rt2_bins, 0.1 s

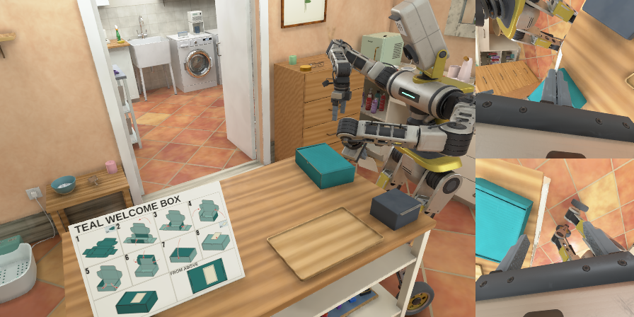R 300 -198 202, 0 0 -100, -76 -65 0, 90. L 412 181 202, -58 -34 -74, 64 38 -67, 0. Base. Camera 1062 1075 800, -18 -85 -49, -97 24 -6

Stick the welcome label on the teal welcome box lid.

0 128 128 128 128 128 128 47 128 128 128 128 128 128 255 128 128 128
